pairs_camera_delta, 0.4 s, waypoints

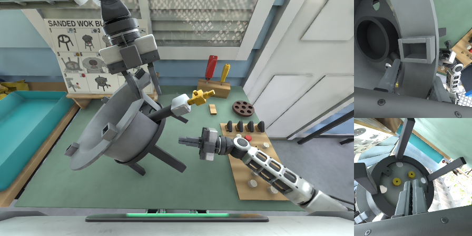R 18 83 445, -99 -12 8, -10 98 18, 2. L -77 -67 319, 24 77 59, 94 -33 6, 43. Base. Head 0 52. Camera 497, 0 -62 -79

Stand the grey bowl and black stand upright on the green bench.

R: position x=+110 y=-6 z=-8 rotation rx=+0.0 ry=+0.4 rz=-0.5 grip=+80 | L: position x=+60 y=+6 z=+8 rotation rx=+1.9 ry=-6.6 rz=+4.5 grip=-42 | base forward=+0 left=+0 turn_left=+0.0 | head pan=+0.1 tilt=-0.1
